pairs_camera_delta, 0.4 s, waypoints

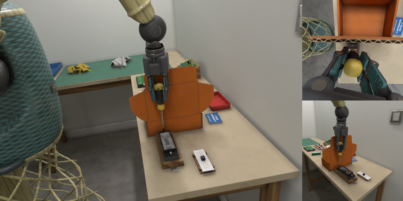R 31 -24 847, 11 88 47, 98 -3 -19, 31. Camera 549, -12 -90 -42

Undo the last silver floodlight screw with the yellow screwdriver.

position x=-2 y=+2 z=+1 rotation rx=-4.2 ry=-32.6 rz=-17.5 grip=-9
